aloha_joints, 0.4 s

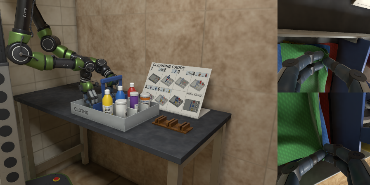R joints -4 -21 104 15 -87 73, 323 -230 61, 13 -38 -91, 30 -86 41, 0, tips 0 -5 142, 12 8 145, -12 7 145. L joints -33 17 55 60 -37 103, 513 -155 59, 11 -29 -95, 32 -90 31, 0, tips 0 7 143, 12 -8 145, -12 -6 145. Torso joints 838. Base. Camera -120 -1447 489, 51 82 -26, 85 -53 0
[-0.569, 0.293, 0.963, 1.050, -0.640, 1.798, 0.00, 0.000, 0.007, 0.143, 0.012, -0.008, 0.145, -0.012, -0.006, 0.145, -0.069, -0.370, 1.809, 0.268, -1.518, 1.277, 0.00, 0.000, -0.005, 0.142, 0.012, 0.008, 0.145, -0.012, 0.007, 0.145, 0.838, 0.000, 0.000, 0.000]

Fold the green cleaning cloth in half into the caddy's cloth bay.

[-0.569, 0.292, 0.964, 1.050, -0.640, 1.798, 0.19, 0.000, 0.021, 0.146, 0.012, -0.020, 0.147, -0.012, -0.020, 0.147, -0.069, -0.370, 1.810, 0.268, -1.518, 1.278, 0.20, 0.000, -0.021, 0.146, 0.012, 0.020, 0.147, -0.012, 0.020, 0.147, 0.838, 0.000, 0.000, 0.000]
